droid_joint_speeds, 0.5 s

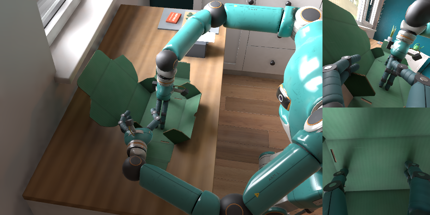R joints 113 36 -79 80 88 -83 -18, 558 -7 17, 5 0 -100, 6 100 1, 126, tips 0 -74 146, 12 73 147, -12 74 146. L joints 66 50 -27 73 140 -61 22, 617 102 105, 14 -99 -7, -95 -15 26, 69, tips 0 43 142, 12 -42 143, -12 -46 143. Torso joints 367. Base. Camera 402 896 951, 13 -70 -71, -99 -17 -1

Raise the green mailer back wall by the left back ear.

[0.00, 0.00, 0.00, 0.00, 0.00, 0.00, 0.00, 0.08, 0.000, 0.000, 0.000, 0.000, -0.002, -0.002, 0.000, 0.000, 0.000, -0.18, 0.05, 0.06, 0.20, 0.04, -0.07, -0.27, 0.49, 0.000, 0.000, 0.000, 0.000, 0.000, 0.000, 0.000, 0.006, -0.001, -0.001, 0.000, 0.000, 0.000]
